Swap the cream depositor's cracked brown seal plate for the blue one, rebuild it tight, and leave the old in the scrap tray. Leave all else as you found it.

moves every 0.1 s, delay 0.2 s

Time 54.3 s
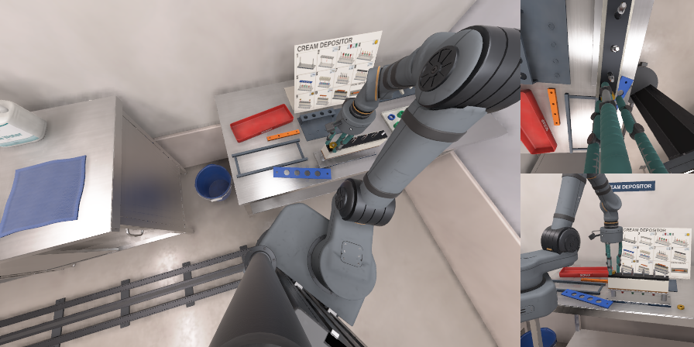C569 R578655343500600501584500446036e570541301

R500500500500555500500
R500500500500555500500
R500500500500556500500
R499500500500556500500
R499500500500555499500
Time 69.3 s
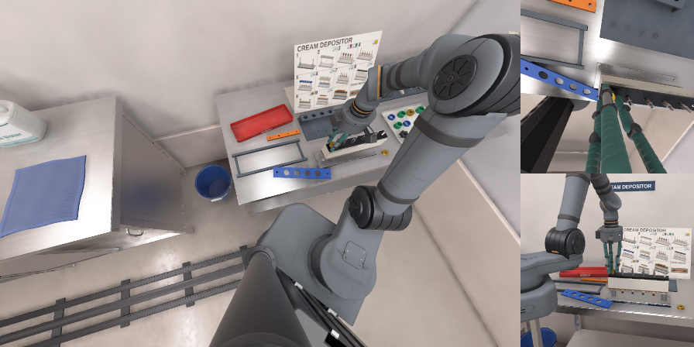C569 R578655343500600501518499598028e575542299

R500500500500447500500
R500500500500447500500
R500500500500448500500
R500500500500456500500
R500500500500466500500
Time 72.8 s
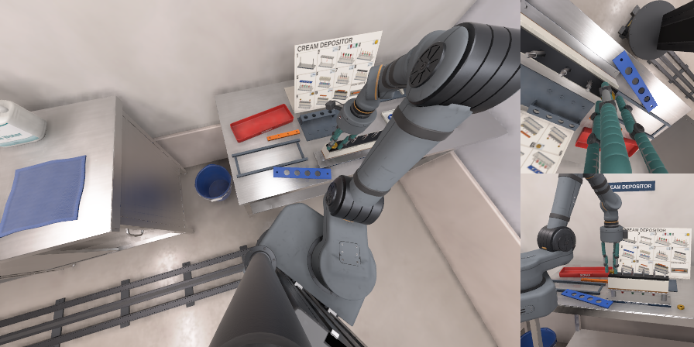C569 R578655343500600501496501400036e566540301

R500500500499551499500
R500500500500535499500
R500500500500515499480
R500500500500497500500
R501500501500482500500
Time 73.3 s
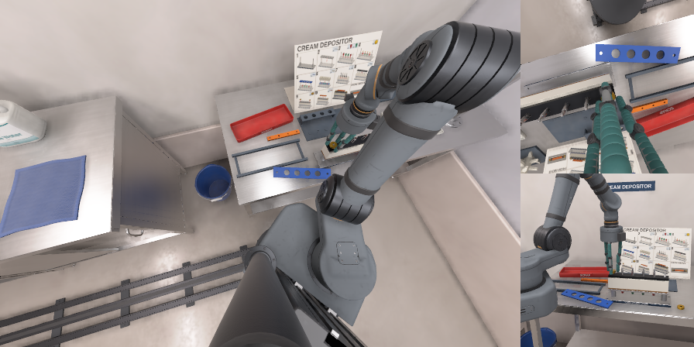C569 R578655343500600501424500435036e563541302

R500500500500466500500
R500500500500453500500
R500500500500448500500
R500500500500446500500
R500500500500446500500
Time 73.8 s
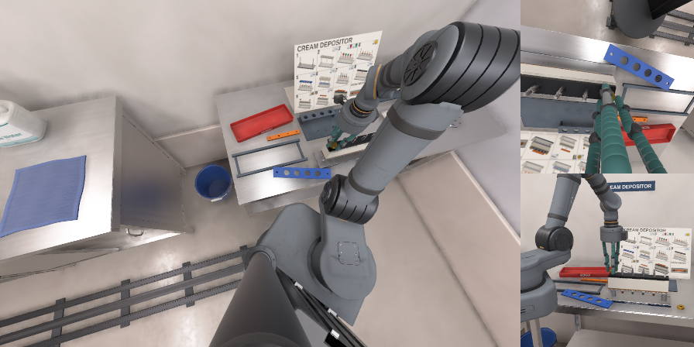C569 R578655343500600500469500405029e564541302

R500500500500447500500
R500500500500447500500
R500500500500447500500
R500500500500447500500
R500500500500447500500
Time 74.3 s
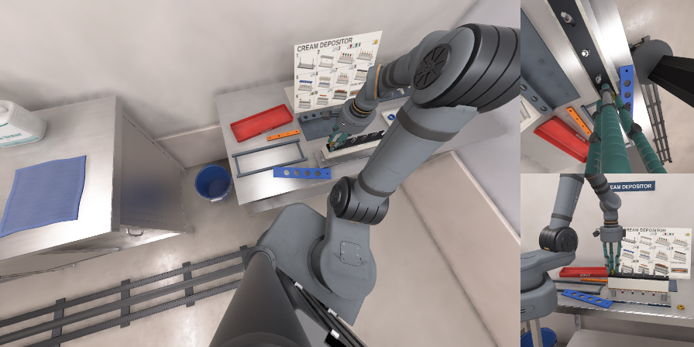C569 R578655343500600500563500423029e567540301

R500500500500447500500
R500500500500447500500
R500500500500447500500
R500500500500447500500
R500499500500447500500
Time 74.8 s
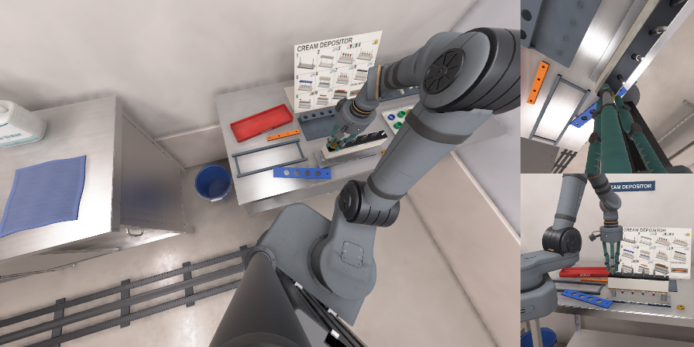C569 R578655343500600501600500510028e571541300

R500499500500447500500
R500500500500447500500
R500500500500447500500
R500499500500446500500
R500499500500446500500
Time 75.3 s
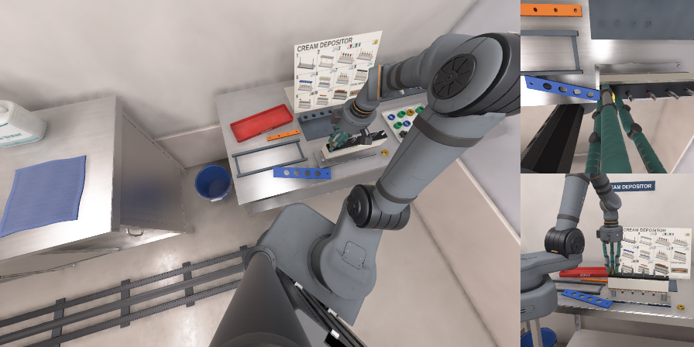C569 R578654343500600501538499593028e575541299

R500499500500447499500
R500498500500447499500
R500498500500447500500
R500498500500448500500
R500499500500456500500
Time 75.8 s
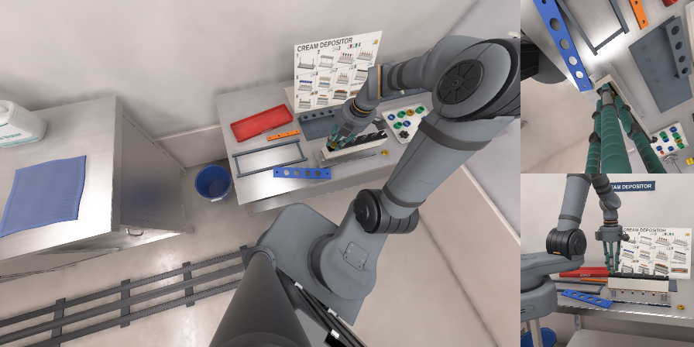C569 R578654343501600501451500587028e576542298

R500499500500466500500
R500500500500480500500
hold
hold
hold
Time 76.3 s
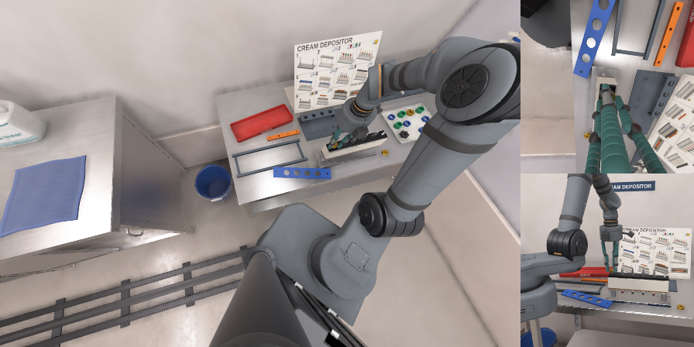C569 R578654343501600501410500543028e577542297

R500492500500509500500
R500484500500517500500
R499481500500517500500
R497482499500514500500
R488485495499510500500
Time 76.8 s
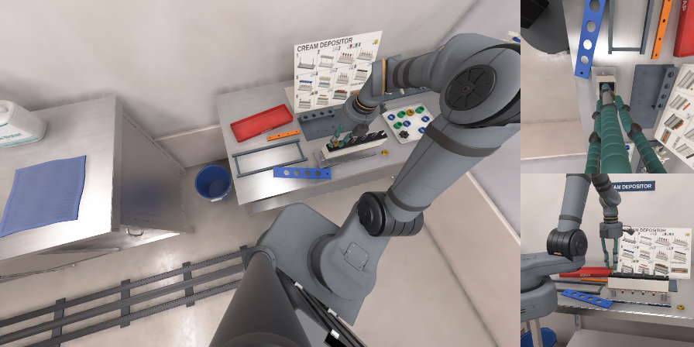C569 R578648343500600501419500559028e577541294

R478490491499508500500
R465499486500509500500
R455507483500510500500
R452514481499511500500
R453517482499511501500
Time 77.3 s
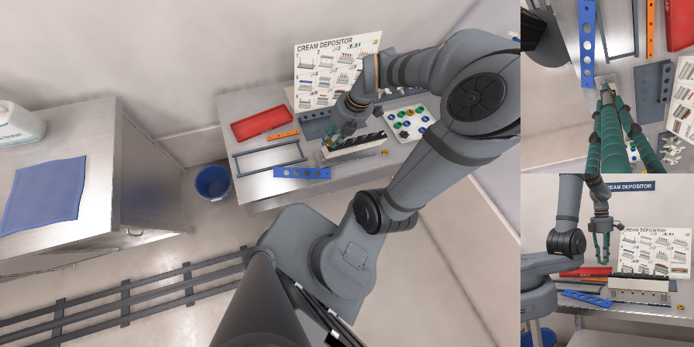C569 R566645339501600501430500571028e573538290

R454519482500511501500
R454521481500511501500
R454523482500511501500
R456524483500511501500
R457526483500511501500
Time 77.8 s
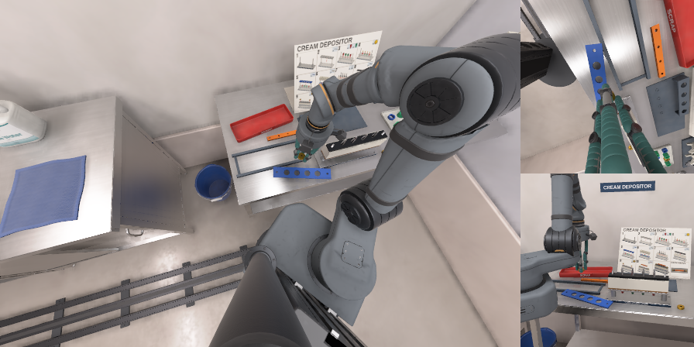C569 R540655329501600501446500584028e559538291

R457527484500510500500
R458529484500510500500e460514513
R460531485500510501500e461519512
R466534486500509502500e461522512
R472534489500507501500
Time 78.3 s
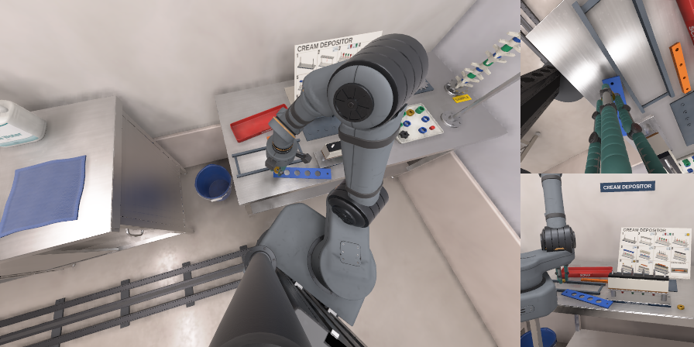C569 R515672319501600501465500594028e534546300

R482530494500504501500
R493523498
R499515500
R500508500
R500503500
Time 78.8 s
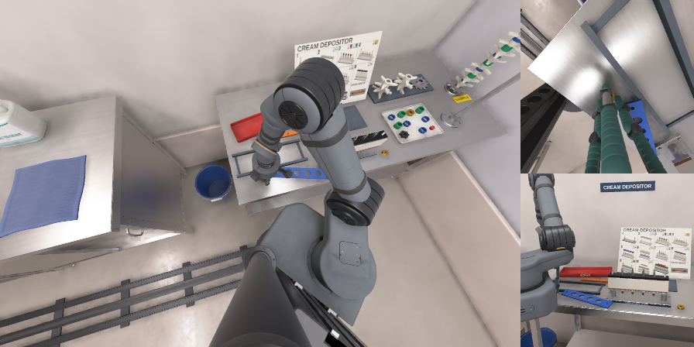C569 R507686316500600500471500596028e520555305

hold
hold
R500501500500501499513
hold
R500501501500500500500
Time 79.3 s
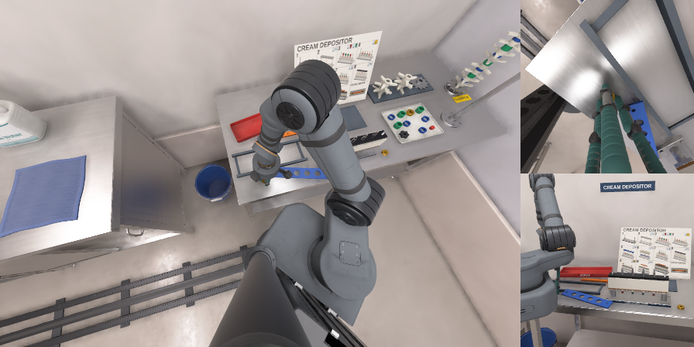C569 R507687316500600501471499596029e519556306

hold
hold
hold
R500493499
R500482499
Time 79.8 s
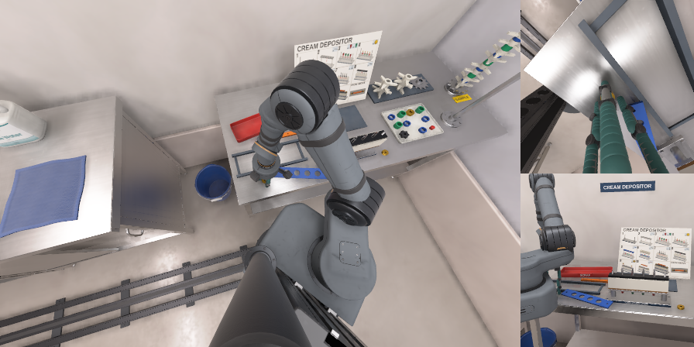C569 R507687316500600501471499596042e519556306

R504472501500501500540
R512466504500503500540
R523463507500507500540
R533463511500511500537
R541465513500513500500
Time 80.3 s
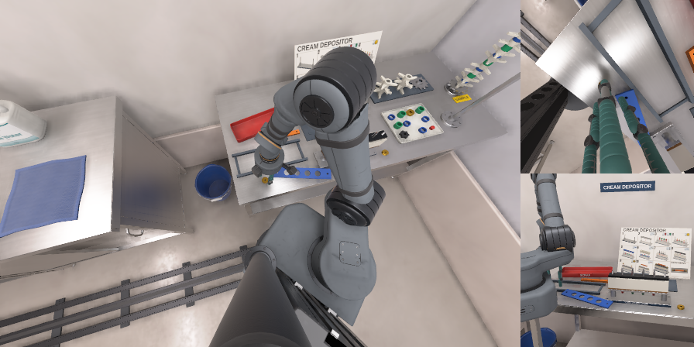C569 R510674317500600501474499597051e527548301

R545468514499514499500
R547471515499514499500
R548474516500515499500
R549475516500516500500
R550476516500516500500
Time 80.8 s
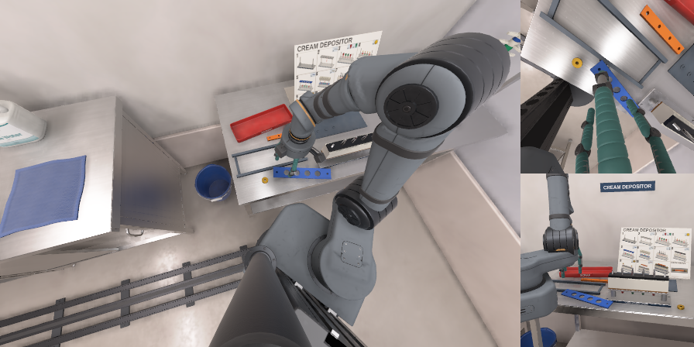C569 R532657324500600501498499600085e552539292

R550478516500515499500
R550480516500515499500
R551481517500516499500
R552482517500516499500
R552484517500516499500
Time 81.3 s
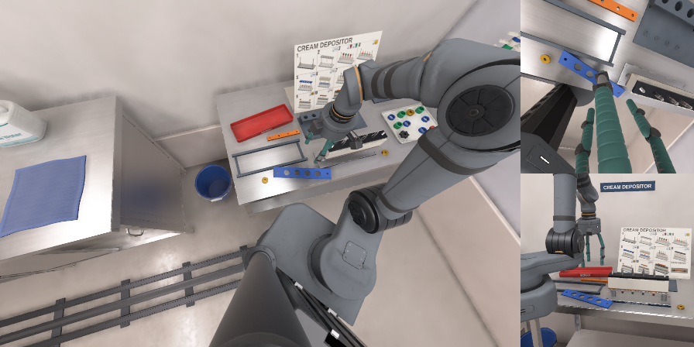C569 R559644333499600501527499596085e569537285

R552486517500516499500
R552488517500517499500
R553491518500517499500
R551497517500516499500
R547503516501514499500
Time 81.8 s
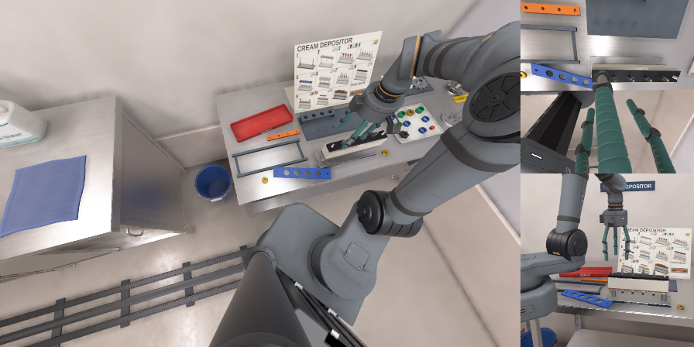C569 R587636341500600500555500584085e579538287

R537510512501511499500
R522516508501507499500
R510516505501504499500
R503512502
R500507500
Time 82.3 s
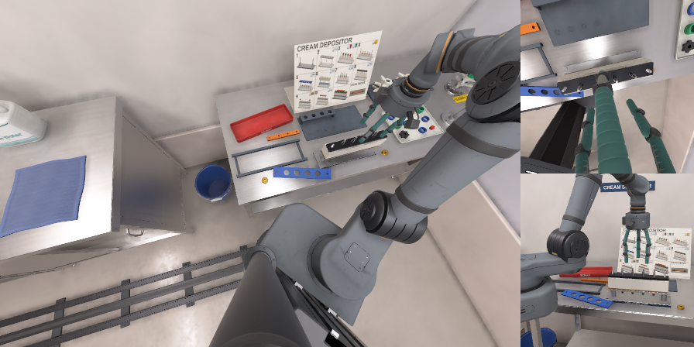C569 R606641347500600500571500571085e589543295

R499503499
R499501500
hold
hold
R500500500
hold
